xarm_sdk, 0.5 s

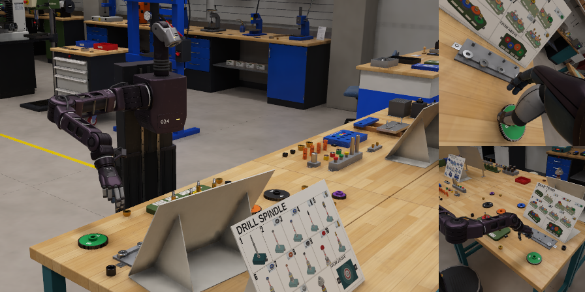R 504 -431 971, 0 1 -100, 99 -10 0, 41, tips 12 13 105, 20 66 106, 6 67 106, -8 34 55, -18 33 50. Base. Camera 2054 -1138 1671, -78 56 -29, 58 82 2
arm.set_servo_cartesian([503.6, -430.7, 970.8, -179.8, -0.5, 84.2])
arm.set_gripper_position(435)
arm.move_thumb(12.4, 12.6, 104.7)
arm.move_index(20.1, 66.2, 105.7)
arm.move_middle(5.5, 66.6, 105.8)
arm.move_ring(-7.9, 33.7, 55.4)
arm.move_little(-17.8, 32.6, 49.6)
base.move(0.0, 0.0, 0.0)

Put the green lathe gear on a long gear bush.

arm.set_servo_cartesian([516.4, -516.1, 926.9, -180.2, 0.0, 70.0])
arm.set_gripper_position(438)
arm.move_thumb(12.5, 12.3, 104.7)
arm.move_index(20.1, 66.4, 105.8)
arm.move_middle(5.5, 66.2, 105.7)
arm.move_ring(-7.9, 33.7, 55.6)
arm.move_little(-17.7, 32.8, 49.8)
base.move(0.1, 0.1, 0.0)
